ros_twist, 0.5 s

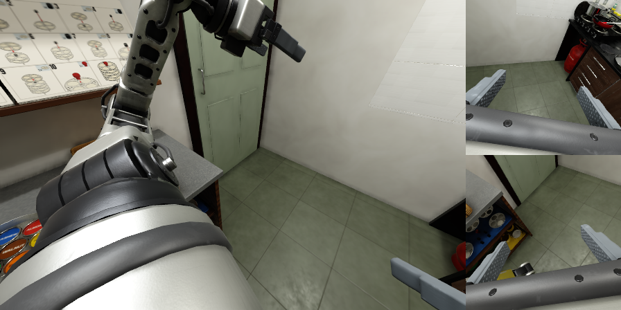R 330 -16 272, 34 68 -65, 89 -45 -1, 110. L 378 343 453, 89 -16 -43, -17 -99 1, 110. Base. Camera 88 72 481, 44 66 -61, 83 -55 0

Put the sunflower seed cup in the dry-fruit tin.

right_twist: {linear: {x: 0.000, y: 0.000, z: 0.000}, angular: {x: 0.00, y: 0.00, z: 0.00}}
right_gripper: {position: 0.110}
left_twist: {linear: {x: -0.001, y: 0.001, z: 0.001}, angular: {x: 0.00, y: 0.00, z: 0.00}}
left_gripper: {position: 0.110}
cmd_vel: {linear: {x: -0.276, y: 0.001}, angular: {z: -0.016}}
